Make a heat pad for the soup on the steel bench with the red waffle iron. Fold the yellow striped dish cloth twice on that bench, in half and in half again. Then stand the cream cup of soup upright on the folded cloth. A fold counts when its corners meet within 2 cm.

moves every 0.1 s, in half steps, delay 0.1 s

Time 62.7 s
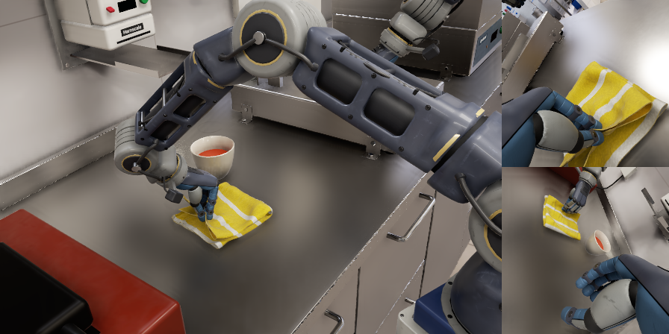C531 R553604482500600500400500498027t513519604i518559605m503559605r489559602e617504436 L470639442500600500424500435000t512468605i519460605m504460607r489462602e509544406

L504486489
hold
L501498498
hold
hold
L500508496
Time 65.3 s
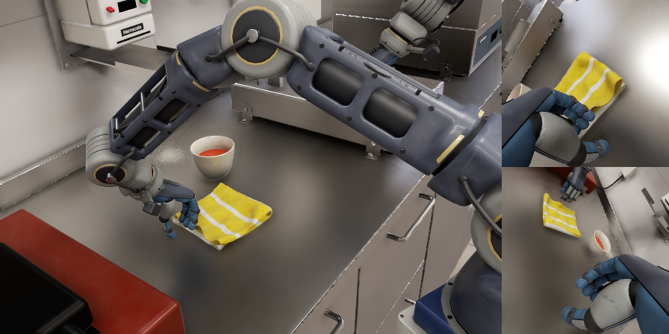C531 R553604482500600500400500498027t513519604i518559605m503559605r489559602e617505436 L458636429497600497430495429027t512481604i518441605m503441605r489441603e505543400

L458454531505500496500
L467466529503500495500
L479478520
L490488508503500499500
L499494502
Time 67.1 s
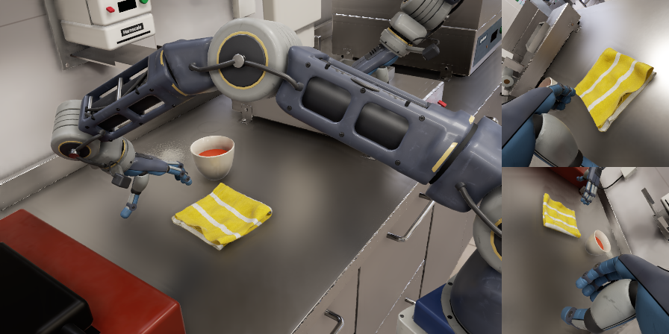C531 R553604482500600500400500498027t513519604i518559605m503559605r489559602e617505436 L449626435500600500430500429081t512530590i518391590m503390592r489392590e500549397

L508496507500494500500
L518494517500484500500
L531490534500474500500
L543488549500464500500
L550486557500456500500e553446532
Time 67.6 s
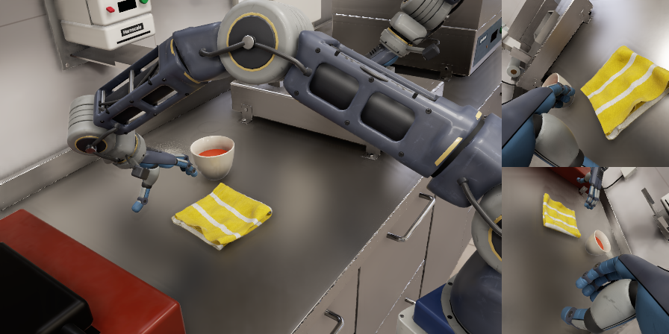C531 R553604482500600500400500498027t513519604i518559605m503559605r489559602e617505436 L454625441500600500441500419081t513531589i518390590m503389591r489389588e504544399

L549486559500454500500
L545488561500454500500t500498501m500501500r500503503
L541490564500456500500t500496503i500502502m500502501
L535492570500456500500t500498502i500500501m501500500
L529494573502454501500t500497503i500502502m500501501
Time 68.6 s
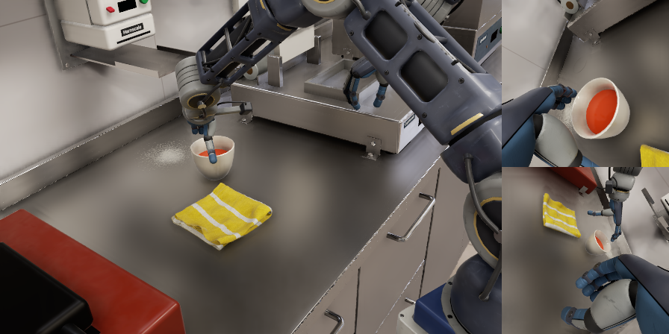C531 R553604482500600500400500498027t513519604i518559605m503559605r489559602e617505436 L471623479500600500524500403081t513528592i518393593m503392593r489392590e531531416

L506498552502468501500t500501499i500499499
L506500534500480500500
hold
hold
hold
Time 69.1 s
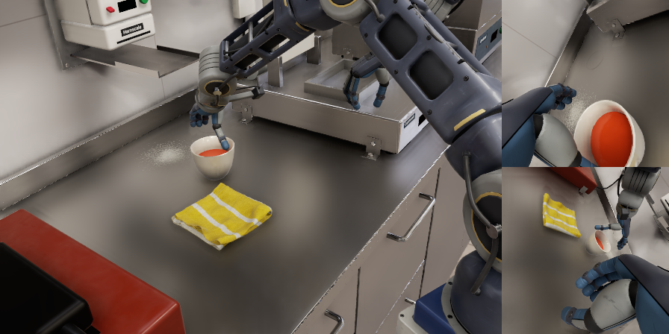C531 R553604482500600500400500498027t513519604i518559605m503559605r489559602e617505436 L472623490500600500543500410081t513528592i518393592m503393594r489392590e539536425

L501498498
L501502498
L503512499
L502522501
L500526500
L501526498
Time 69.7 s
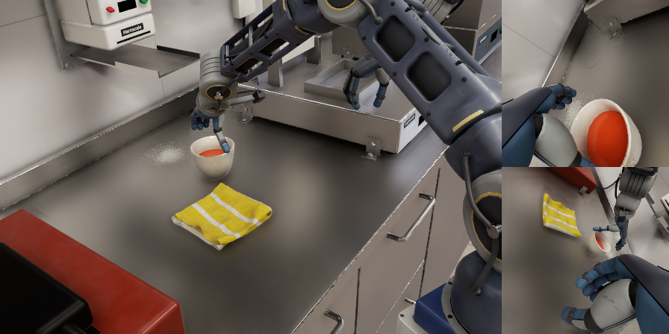C531 R553604482500600500400500498027t513519604i518559605m503559605r489559602e617505436 L472626490500600500543500410081t513528592i518393592m503393594r489392590e538537425

L501524498
L501516498
hold
hold
hold
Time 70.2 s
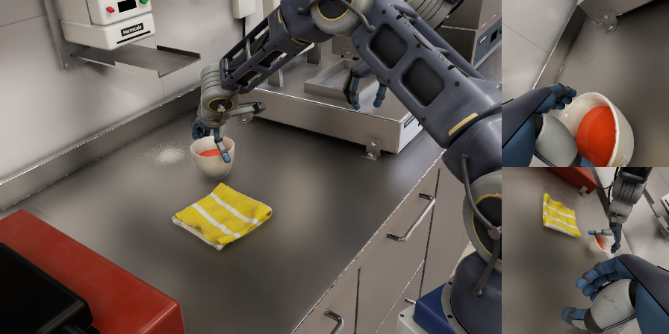C531 R553604482500600500400500498027t513519604i518559605m503559605r489559602e617505436 L472631490500600500543500410081t513528592i518393592m503393594r489392590e536540425

Lt500495504i500504504m500505504r500505504
hold
Li500505504m500506504r500505504
Li500507505m500506504r500505504
Lt500499501i500507505m500505504r500506504
Lt499498501i500507504m500505503r500506504
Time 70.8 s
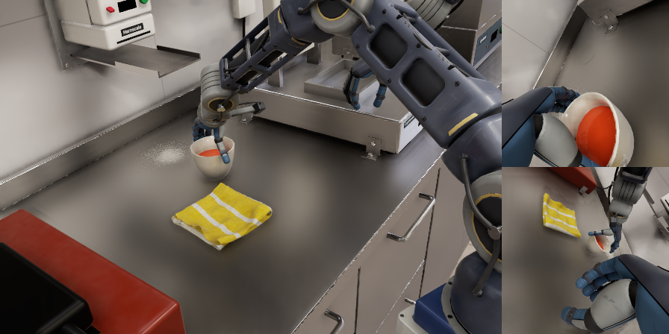C531 R553604482500600500400500498027t513519604i518559605m503559605r489559602e617505436 L472631490500600500543500410081t513523596i518400598m503400600r489399596e536540425

Lt499497502i500508504m500506503r500506503
Lt500496502i500508504m500506503r500506503
Lt500496503i500501501m500505503r500506503
Lt500496502i500499499m500505502r500505502
Lt500496502i500499499m500505501r500505501
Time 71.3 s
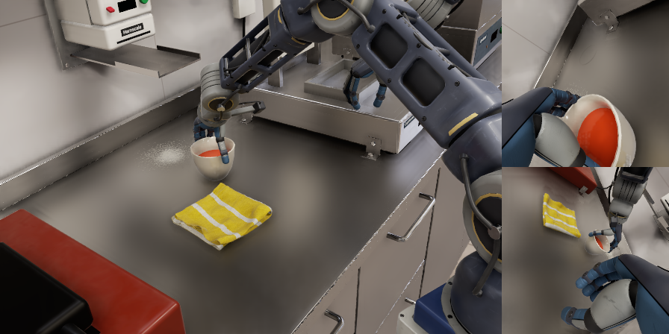C531 R553604482500600500400500498027t513519604i518559605m503559605r489559602e617505436 L472631490500600500543500410081t512519599i518407602m503409604r489409601e536539425

Lt500502499m500505501r500504500
Lm500506500r500501500
Lm500505500
Lt500499500i500501500m500499500r500502501
Lt500488504i500506502m500502500
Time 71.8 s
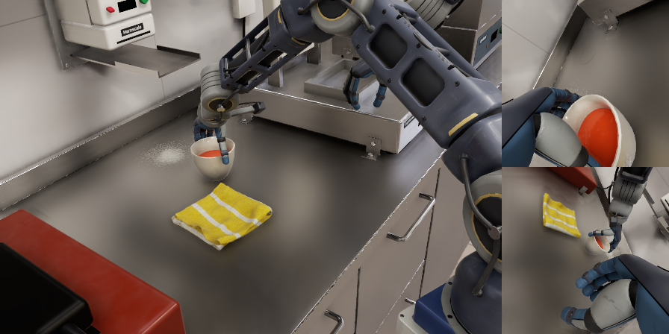C531 R553604482500600500400500498027t513519604i518559605m503559605r489559602e617505436 L472631490500600500543500410081t512520599i518406602m504415605r489412602e536540425

Lt500478506i500511503m500505501r500504501
Lt500473506i500513504m500508501
Lt500477504m500510501r501506501
Li499512503
Lt499480503r502507502
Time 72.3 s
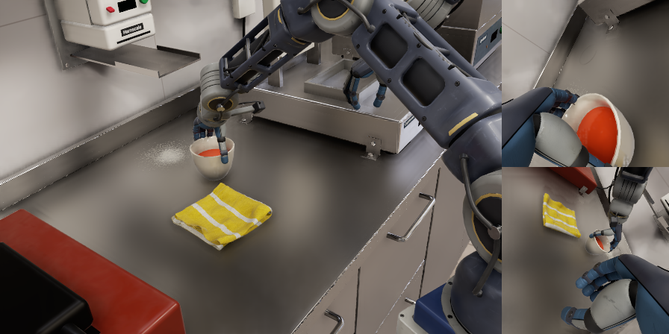C531 R553604482500600500400500498027t513519604i518559605m503559605r489559602e617505436 L472631490500600500543500410081t514512602i518409603m503413605r488412602e536539425

Lt498480503
hold
L503494499
L504484498
L502466492t497481503
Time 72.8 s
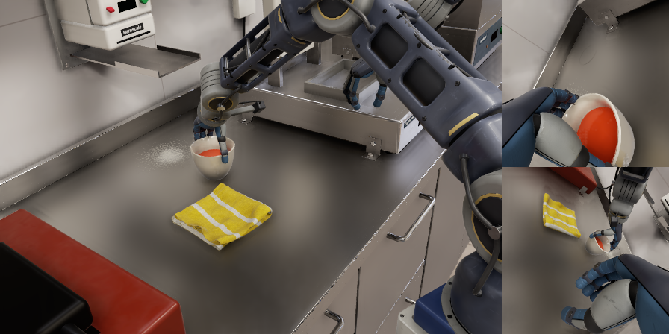C531 R553604482500600500400500498027t513519604i518559605m503559605r489559602e617505436 L472631490500600500543500410081t514512602i517410603m503413605r489412602e536539425

L501448482
L505448461e518456481
L511460434
L514476418t495481503i500512503
L513486408
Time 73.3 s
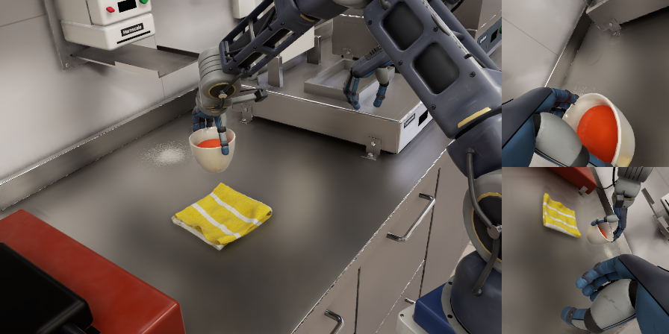C531 R553604482500600500400500498027t513519604i518559605m503559605r489559602e617504436 L474620479500600500543500410081t514512602i518410603m503413605r489412602e539529420

L514492406
L514494406
L512496412
L513500424e501476470
L511510442
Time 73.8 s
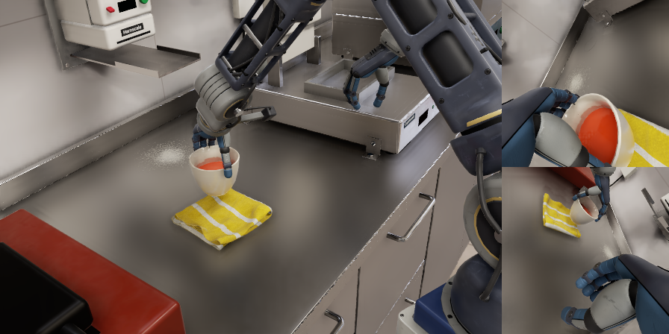C531 R553604482500600500400500498027t513519604i518559605m503559605r489559602e617505436 L477619455500600500543500410081t512513602i518410603m503413606r489411602e537516406

L507524457
L504532474
L503532490
L502526497t497482502m500512500
L501522498
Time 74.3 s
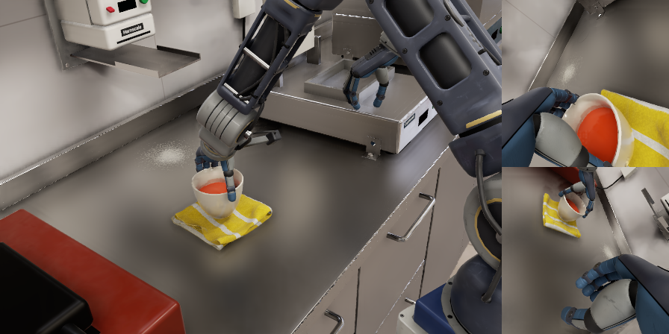C531 R553604482500600500400500498027t513519604i518559605m503559605r489559602e617505436 L478627448500600500543500410081t512513602i518410603m504413606r489411602e535516405

L501514498
Li499514504m500514501r503510502
L501498498
hold
Lt495485502i499517504
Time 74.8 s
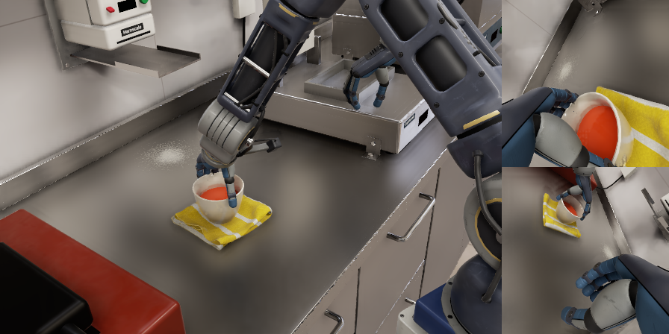C531 R553604482500600500400500498027t513519604i518559605m503559605r489559602e617505436 L478630447500600500543500410081t513511603i518408602m504411605r489410602e534519407

L501500498t497492502i499508503m500507501r501505502
Lt500499500i500499500m500500501r500500501
L501500498t500501500i500497499m500497499r500498499
Lt500502500i500496498m500495498r500496498
Lt500507497i500491493m500491494r501493496
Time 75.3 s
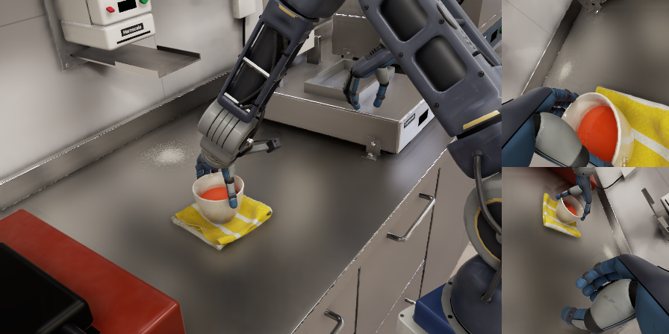C531 R553604482500600500400500498027t513519604i518559605m503559605r489559602e617505436 L478630447500600500543500410081t513515601i518405601m504409605r488408601e534519407

Lt500513491i499487489m500488492r501489492
Lt502512491m500490493r501492494
Lt501505495i500497498r500494496
Lt498499500i500503504r500497498
Lt498498502i500504504
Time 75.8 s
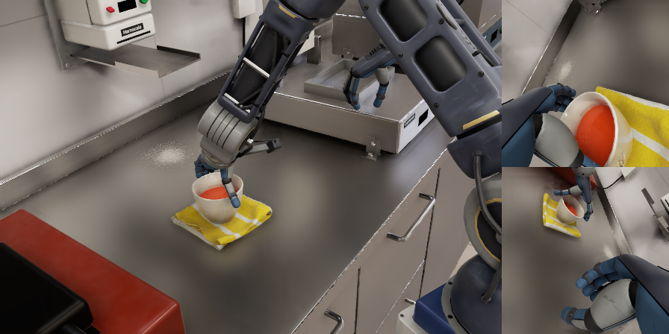C531 R553604482500600500400500498027t513519604i518559605m503559605r489559602e617505436 L478630447500600500543500410081t514528593i518393592m504396596r489396594e534519407

Lt499498501
hold
hold
hold
L501482498
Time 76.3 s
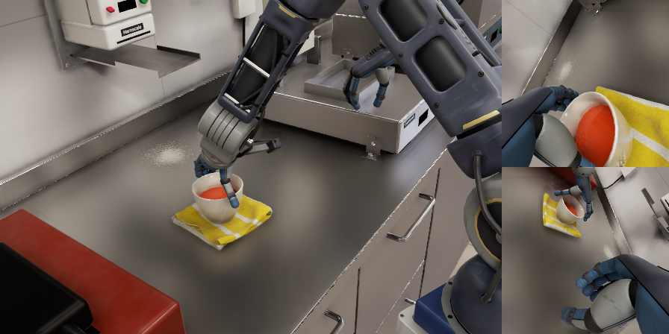C531 R553604482500600500400500498027t513519604i518559605m503559605r489559602e617505436 L478630447500600500543500410081t513525594i518396595m504396596r489395593e534519407

L501462498
L499436495
L494422487
L482430468500512500500
L470450452500528500500
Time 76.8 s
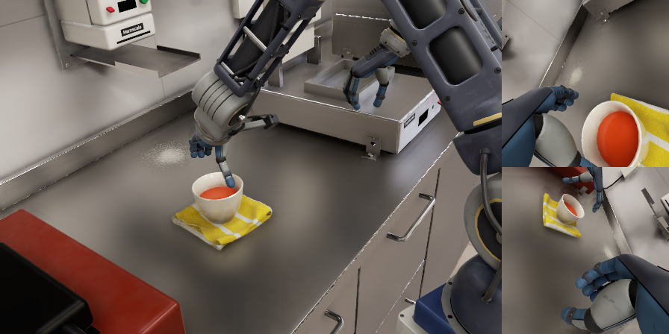C531 R553604482500600500400500498027t513519604i518559605m503559605r489559602e617505436 L477616446500600500542500409081t513525594i518396595m504396596r489395593e537512401

L464464444500536500500
L463470441500538500500
L464470439500538500500
L463472441500536500500
L469476449500528500500
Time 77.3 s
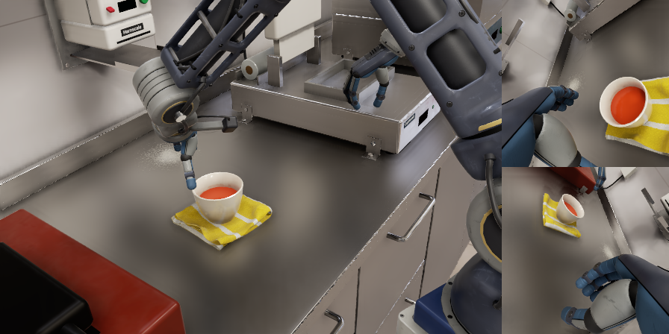C531 R553604482500600500400500498027t513519604i518559605m503559605r489559602e617505436 L467607430500600500509500400081t513525594i518396595m504396596r489395593e530511392

L480482463500520500500
L491490481500512500500
hold
hold
hold
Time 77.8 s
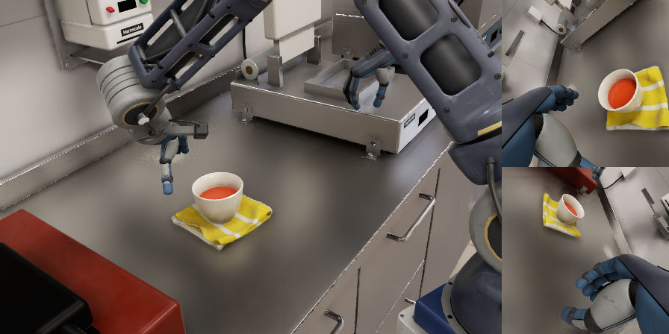C531 R553604482500600500400500498027t513519604i518559605m503559605r489559602e617505436 L463604424500600500496500400081t513525594i518396595m504396596r489395593e525512389

hold
hold
L502498501
hold
hold
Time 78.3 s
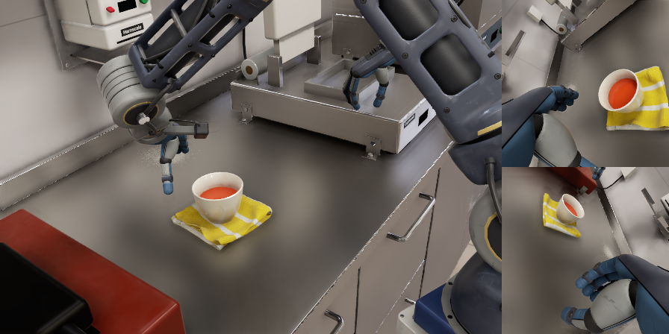C531 R553604482500600500400500498027t513519604i518559605m503559605r489559602e617505436 L463604424500600500496500400081t513525594i518396595m504396596r489395593e525512389

hold
hold
hold
hold
hold
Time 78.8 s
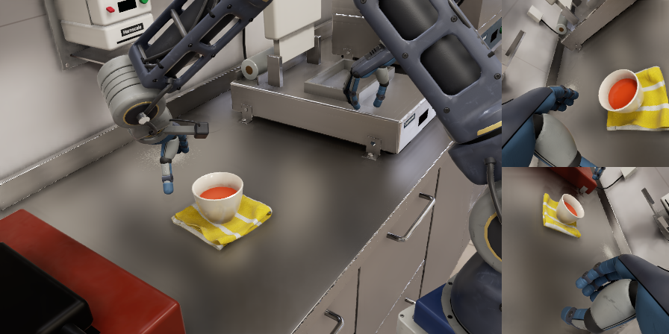C531 R553604482500600500400500498027t513519604i518559605m503559605r489559602e617505436 L463604424500600500496500400081t513525594i518396595m504396596r489395593e525512389

hold
hold
hold
hold
hold
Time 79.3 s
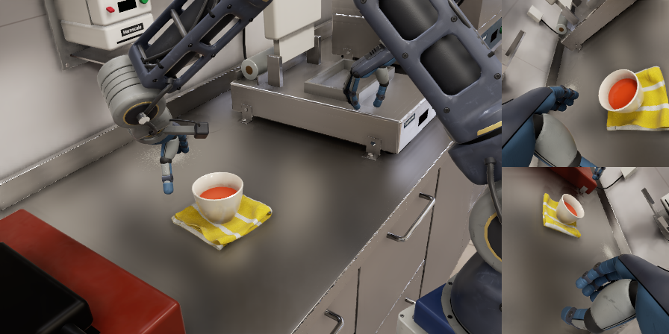C531 R553604482500600500400500498027t513519604i518559605m503559605r489559602e617505436 L463604424500600500496500400081t513525594i518396595m504396596r489395593e525512389

hold
hold
hold
